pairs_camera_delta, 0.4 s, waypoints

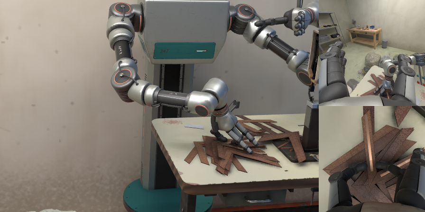R 253 133 1905, 29 77 56, 75 17 -63, 16, tips 0 -19 129, 23 95 135, 0 15 130, -23 101 131. L 386 -264 1723, -72 27 -64, -69 -16 70, 126, tips 0 76 145, 23 -74 147, 0 -74 147, -23 -74 147. Camera 772, 5 -94 -34

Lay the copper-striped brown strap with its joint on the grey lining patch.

R: position x=+0 y=-22 z=-6 rotation rx=+0.2 ry=+0.0 rz=+0.2 grip=-15 thumb thumb_x=+0 thumb_y=+3 thumb_z=-2 index index_x=+0 index_y=-7 index_z=+5 middle middle_x=+0 middle_y=-5 middle_z=-2 ring ring_x=+0 ring_y=-9 ring_z=+7 | L: position x=+0 y=+0 z=+0
